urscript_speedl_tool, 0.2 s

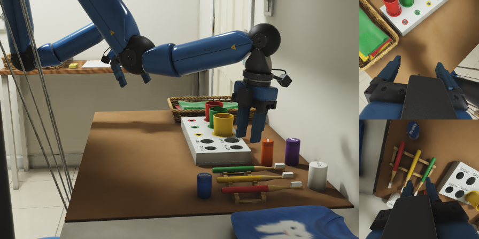R 163 324 1015, -11 99 -1, -66 -6 75, 34. L -152 291 1517, 40 82 -41, -71 0 -70, 94. Base. Camera 447, 0 27 96, 100 0 0

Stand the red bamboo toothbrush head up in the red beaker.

speedl(in_tool([0.068, -0.077, 0.014, -0.05, 0.16, 0.71]), a=5) # right
rq_move(163) # right
speedl(in_tool([0.000, 0.000, 0.000, 0.00, 0.00, 0.00]), a=5) # left
rq_move(1) # left
set_base([0.000, 0.000, 0.00])
